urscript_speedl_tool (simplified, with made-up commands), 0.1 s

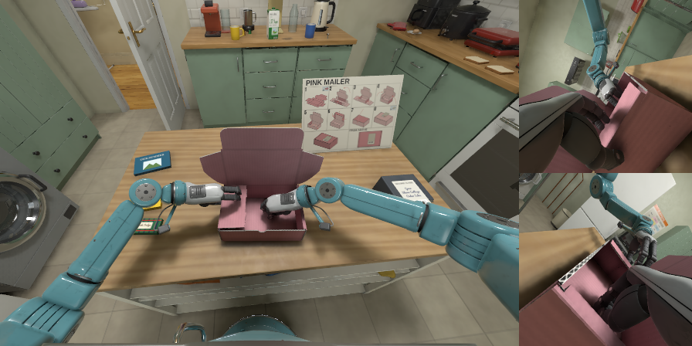R 35 563 312, -26 95 17, -96 -26 -2, 0, tips 12 43 121, 23 46 124, 4 50 125. L -97 496 326, 41 83 39, -90 44 0, 48, tips 15 -15 125, 21 -80 125, 4 -78 125. Base. Head 0 49. Camera 1379, 0 75 66, 100 0 0

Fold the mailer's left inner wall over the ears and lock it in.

right: speedl(in_tool([0.000, 0.000, 0.000, 0.00, 0.00, 0.00]), a=5)
right: rq_move(255)
right: set_thumb([0.000, 0.000, 0.000])
right: set_index([0.000, 0.000, 0.000])
right: set_middle([0.000, 0.000, 0.000])
left: speedl(in_tool([0.010, 0.002, 0.013, -0.33, 0.05, 0.07]), a=5)
left: rq_move(166)
left: set_thumb([0.001, 0.010, -0.006])
left: set_index([0.000, 0.000, 0.000])
left: set_middle([0.000, 0.000, 0.000])
set_base([0.000, 0.000, 0.00])
set_head([0.00, 0.00])
